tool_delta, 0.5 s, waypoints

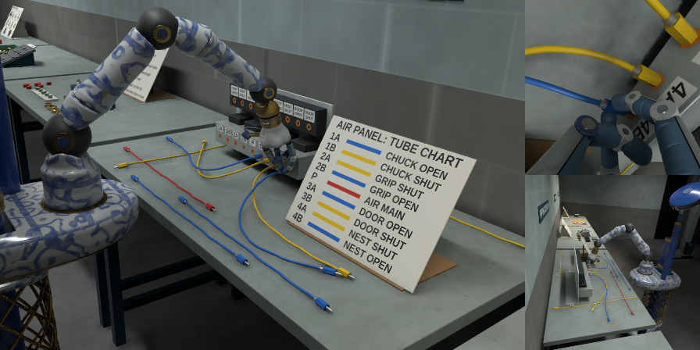R 70 532 1449, 25 95 18, 77 -31 56, 17, tips 0 28 101, 11 1 143, -11 1 144. Base. Camera 609, 1 36 93, 100 -2 0

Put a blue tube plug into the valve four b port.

R500509502499500500499i479498488m521498488 B500500500
